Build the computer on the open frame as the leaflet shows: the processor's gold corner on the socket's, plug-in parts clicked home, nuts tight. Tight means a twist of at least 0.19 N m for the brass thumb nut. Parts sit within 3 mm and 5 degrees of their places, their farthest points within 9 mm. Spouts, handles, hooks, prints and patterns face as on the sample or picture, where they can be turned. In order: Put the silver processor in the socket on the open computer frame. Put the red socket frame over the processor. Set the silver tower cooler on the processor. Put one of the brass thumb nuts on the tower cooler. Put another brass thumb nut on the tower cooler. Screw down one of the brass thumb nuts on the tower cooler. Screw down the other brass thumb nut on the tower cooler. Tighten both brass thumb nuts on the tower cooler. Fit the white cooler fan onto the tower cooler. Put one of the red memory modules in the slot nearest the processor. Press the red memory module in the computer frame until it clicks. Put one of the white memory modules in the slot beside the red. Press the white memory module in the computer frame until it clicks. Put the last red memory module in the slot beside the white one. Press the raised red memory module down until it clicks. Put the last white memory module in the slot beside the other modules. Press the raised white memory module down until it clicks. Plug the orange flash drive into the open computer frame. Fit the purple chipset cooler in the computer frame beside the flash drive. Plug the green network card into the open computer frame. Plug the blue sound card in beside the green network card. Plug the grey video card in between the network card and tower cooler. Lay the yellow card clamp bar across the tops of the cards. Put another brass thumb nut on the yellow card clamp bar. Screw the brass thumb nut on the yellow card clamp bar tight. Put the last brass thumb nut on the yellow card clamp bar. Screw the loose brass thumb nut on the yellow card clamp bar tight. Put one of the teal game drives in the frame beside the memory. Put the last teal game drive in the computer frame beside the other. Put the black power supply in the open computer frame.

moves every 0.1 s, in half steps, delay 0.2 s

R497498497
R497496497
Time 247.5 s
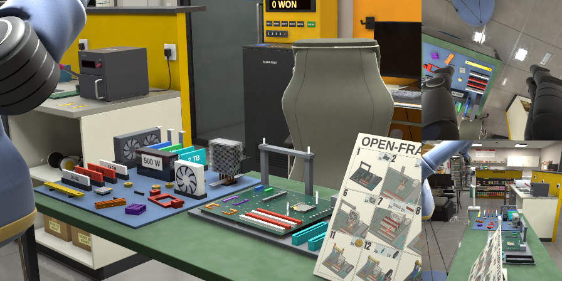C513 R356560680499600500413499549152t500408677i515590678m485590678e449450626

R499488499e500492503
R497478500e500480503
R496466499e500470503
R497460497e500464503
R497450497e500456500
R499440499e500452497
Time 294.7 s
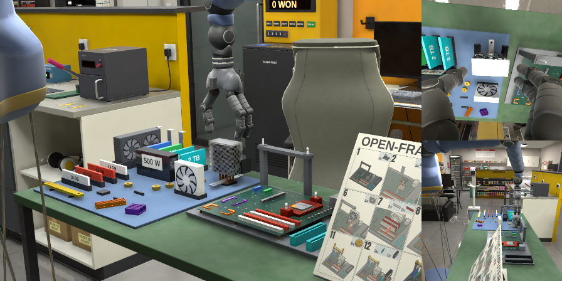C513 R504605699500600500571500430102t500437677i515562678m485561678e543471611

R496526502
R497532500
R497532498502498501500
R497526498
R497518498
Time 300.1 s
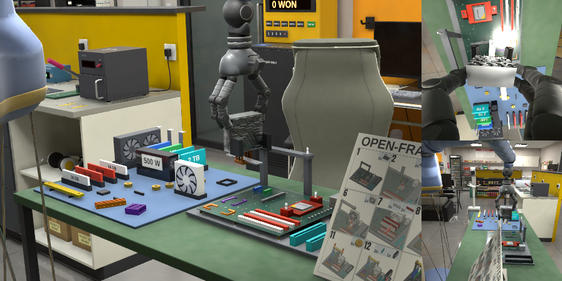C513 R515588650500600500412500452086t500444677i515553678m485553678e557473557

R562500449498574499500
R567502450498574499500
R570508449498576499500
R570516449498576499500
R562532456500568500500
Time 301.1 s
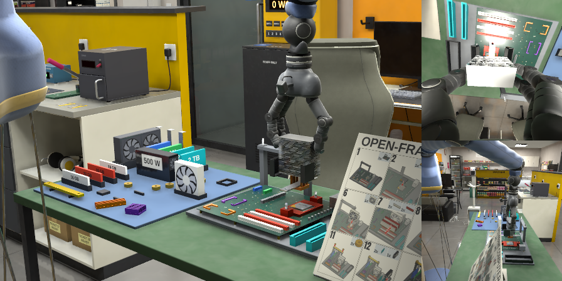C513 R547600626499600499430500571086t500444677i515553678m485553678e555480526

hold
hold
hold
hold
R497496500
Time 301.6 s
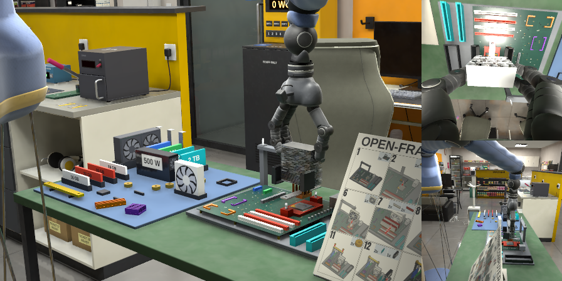C513 R548603626500600500432500574086t500444677i515553678m485553678e555480525

R496496502
hold
hold
hold
R498498499
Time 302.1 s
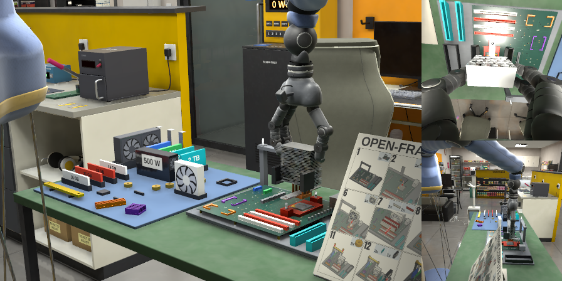C513 R548603627500600500432500574086t500444677i515553678m485553678e555480526

R497504500
R496506499
R496502499
R497502498
R497506498
R497506498
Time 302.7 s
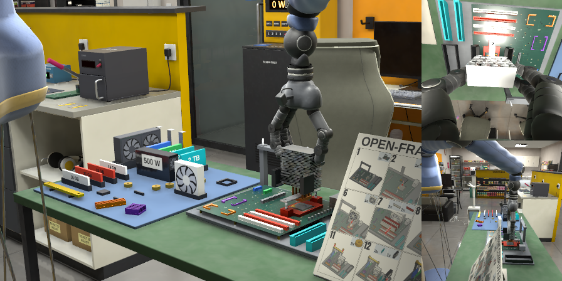C513 R548605627500600500432500574086t500444677i515553678m485553678e555481527

R496504499
hold
hold
hold
hold
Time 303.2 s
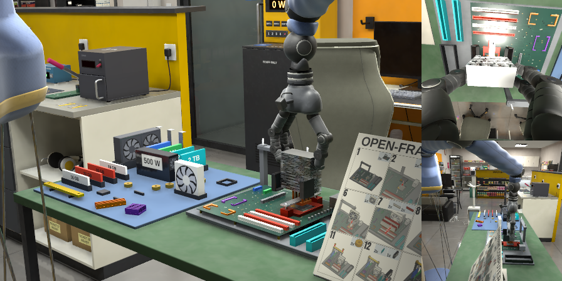C513 R548607627500600500432500574086t500444677i515553678m485553678e556481527

R497500498
R497506498
R497506498
R498504499t500513499i500489499m500488499
Rt500504500i500496500m500496500
R497498498t500499500i500501500m500501500
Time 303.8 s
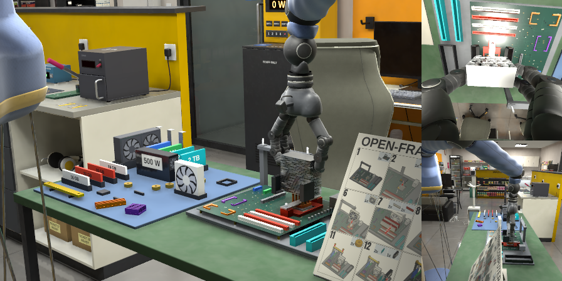C513 R548609626500600500432500574086t500443677i515553678m485553678e556481528

Rt500498500i500502500m500502500
Rt500497500i500503500m500503500
Rt500496500i500504500m500504500
Rt500496500i500506500m500506500
Rt500498500
Ri500503500m500503500
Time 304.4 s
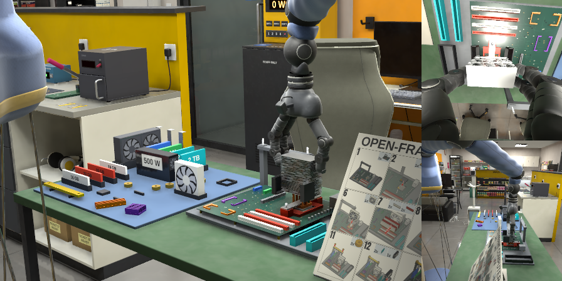C513 R548610626500600500432500574095t500439677i515557678m485557678e556481528

Rm500501500
hold
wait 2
R496468499501500498500
R487438501
R469416502502500497500
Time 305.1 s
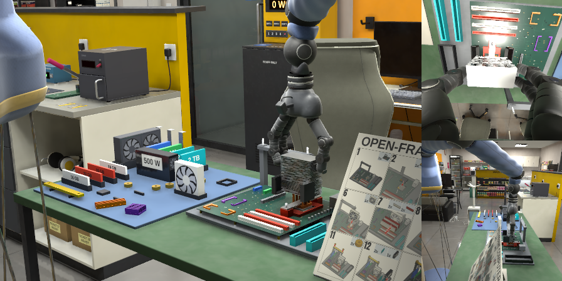C513 R548608626500600500432500574100t500438677i515560678m485560678e555481527

R448412506t500505500i500496500m500496500
R423430510501498496500t500512500i500488500m500488500
R402456515t500512500m500488500
R389480520501496496500i500488497m500488497
R386496523501494496500t500506498i500488489m500488489
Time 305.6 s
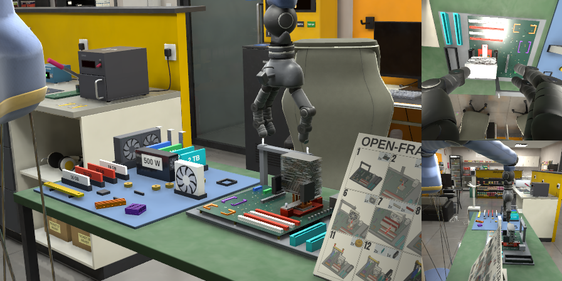C513 R535591628503600502432500573085t500445677i515553678m485553678e555479525

R387512521501492496500t500509490i500487484m500487483
R388520524501492496500t500511485i500489486m500489486
R394528529502494497500t500512485i500490492m500490492e504478610
R398534534502494497500t500509491i500490497m500490498e500478622
R400536541504492495500t500506496i500494499m500494499e494494630
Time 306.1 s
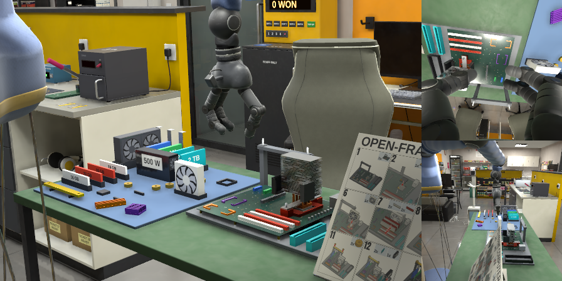C513 R504594635508600504428503569047t500463663i515532661m485532661e557478551

R402542545502492497500t500504499i500496500m500496500e487514629
R410538555502492497500t500504500
R415536564504492495500t500496502i500498499m500498499
R419532572504492495500t500505498i500494498m500494498
R425526579504494495500t500503499i500498500m500498500e455522626
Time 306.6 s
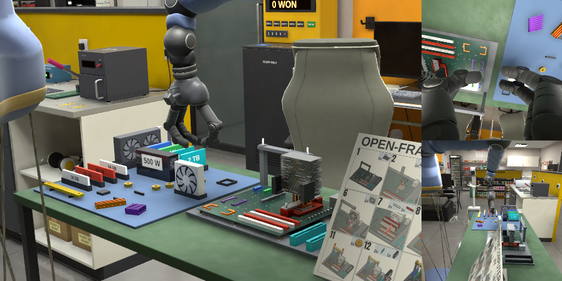C513 R481605649513599506423506564033t500470659i515525660m485525660e552480589

R427524583504494495500t500510496i500495498m500495498e451516620
R432522586505494496500t500502501i500503501m500503501e445516609
R436526587505496496500e445520599
R440534585e441522593
R444546580502498497500e433506597
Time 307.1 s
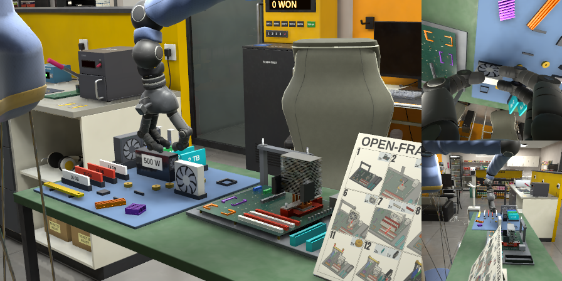C513 R463612672516598509421507560026t500475658i515523659m485523659e537485623

R449560569504498495500t500499500e432514589
R459568556505500496500e447534562
R472578534504500498500e465556534
R487568515e482556511
R495552504e499556492
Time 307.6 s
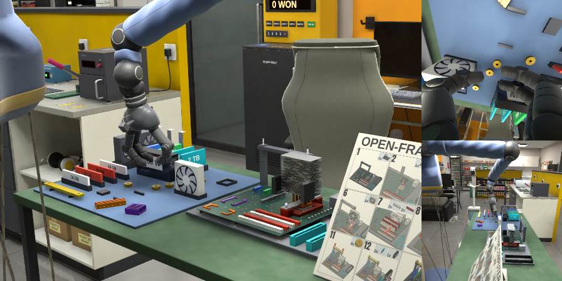C513 R452629689520597511421509560029t500474658i515525660m485525660e521491644

R498528499e506540485
R498508499
hold
hold
hold
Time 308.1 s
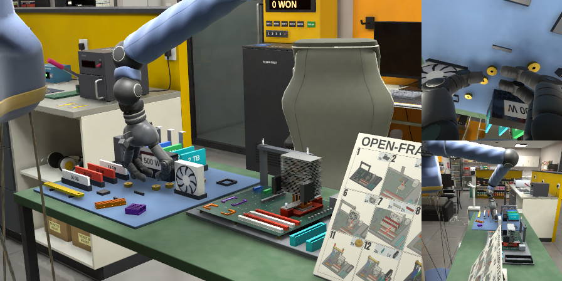C513 R451636690519597512420509560029t500474658i515525660m485525660e520498644

hold
R498498496
hold
R498498496
hold
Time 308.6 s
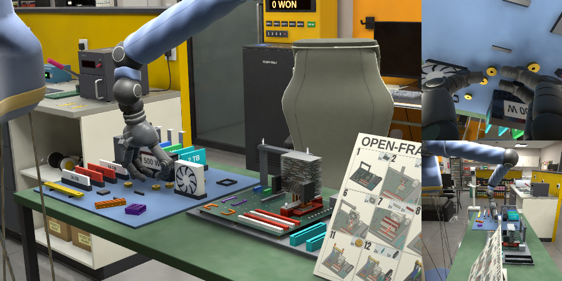C513 R451637690519597512420508560029t500474658i515525660m485525660e520499644

hold
hold
R498512499
R500526497501500498500
R500530497
R500520500
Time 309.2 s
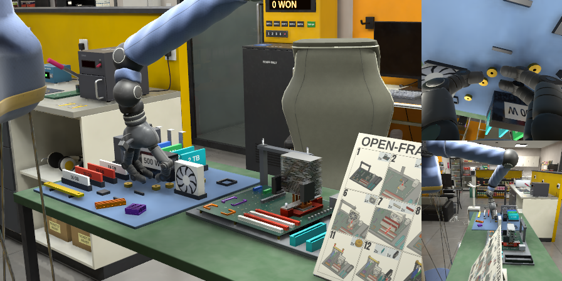C513 R451639689519597512420509560029t500474658i515525660m485525660e520499643

R498514499
R497508498
hold
hold
Rt500505500i500496500m500495500
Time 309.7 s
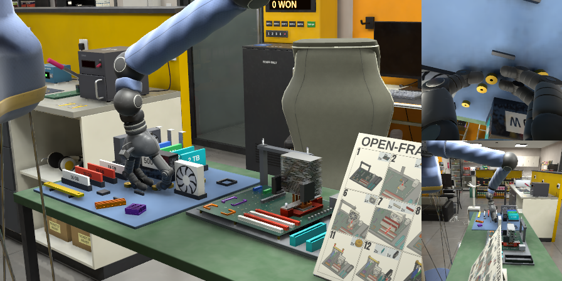C513 R452643689520597512421509560029t500474658i515525660m485525660e519504643

hold
Rt500505500i500496500m500495500
Rt500503500i500496500m500495500
Rt500502500i500496500m500495500
Rt500498500i500496500m500501500
Ri500496501m500501500
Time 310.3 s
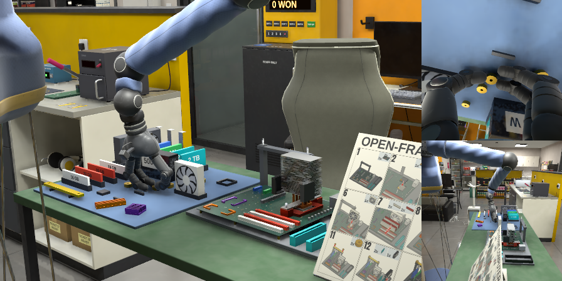C513 R452644689520597512421509560017t500479659i515519660m485519660e519504643

Ri500496501
Ri500495500
Ri500495500
Ri500495500
Ri500495500
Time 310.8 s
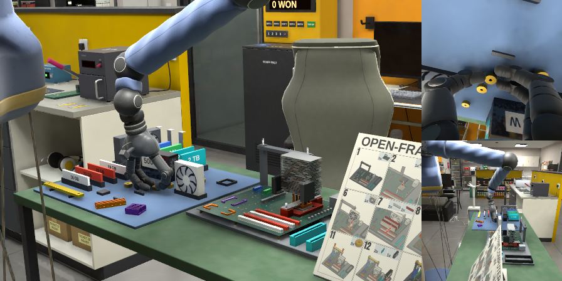C513 R452644689520597512420509560017t500477659i515513660m485520660e519504643

Rt500502500i500500499m500499500
Rt500505499i500499499m500497499
Rt500505500i500497500m500497500
Rt500501500i500500501m500499500
Rt500503498i500499499m500497498
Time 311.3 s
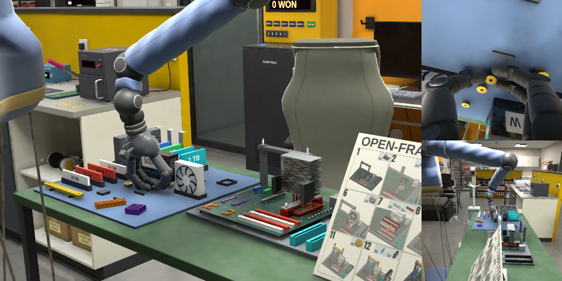C513 R452644689520597512421509560012t500479659i515509660m485519660e519504643

Rt500506497i500498498m500495497
Rt500508496i500496497m500493497
Rm500493497
Rt500508496i500497499m500491497
R498494499
